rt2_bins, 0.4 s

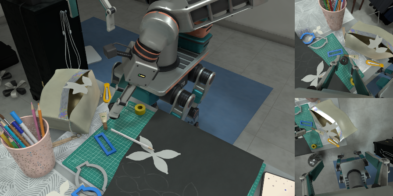R 494 41 223, 0 0 -100, 0 -100 0, 144. L 647 256 102, 33 -32 -89, -70 -71 -1, 28. Camera 1041 653 619, -61 -44 -66, -59 81 0

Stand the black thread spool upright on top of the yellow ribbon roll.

0 128 128 128 128 128 128 0 64 133 121 128 128 128 255
